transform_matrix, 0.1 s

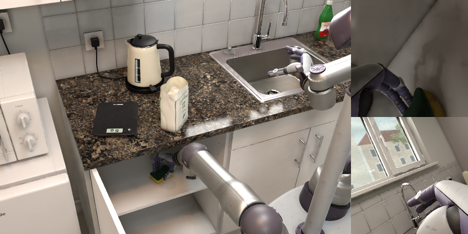R 354 -249 1185, 95 2 -32, 14 -92 37, 106, tips 16 -12 136, 28 115 137, 5 116 138, -18 116 134. L 708 25 549, 19 33 -92, -98 8 -17, 42, tips 16 -16 138, 25 -75 138, 6 -74 138, -13 -68 134. Camera -339 818 1826, 62 -52 -59, -64 -77 1
right matrix: 0.286 0.138 0.948 0.354 0.394 -0.919 0.015 -0.249 0.873 0.369 -0.318 1.185; gripper: 0.106; thumb: 0.016 -0.012 0.136; index: 0.028 0.115 0.137; middle: 0.005 0.116 0.138; ring: -0.018 0.116 0.134
left matrix: -0.018 -0.982 0.189 0.708 -0.940 0.081 0.330 0.025 -0.339 -0.172 -0.925 0.549; gripper: 0.042; thumb: 0.016 -0.016 0.138; index: 0.025 -0.075 0.138; middle: 0.006 -0.074 0.138; ring: -0.013 -0.068 0.134

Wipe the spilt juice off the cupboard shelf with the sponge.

left matrix: -0.018 -0.981 0.194 0.656 -0.941 0.082 0.329 0.028 -0.338 -0.177 -0.924 0.548; gripper: 0.027; thumb: 0.017 -0.024 0.137; index: 0.025 -0.071 0.137; middle: 0.005 -0.071 0.138; ring: -0.013 -0.066 0.133
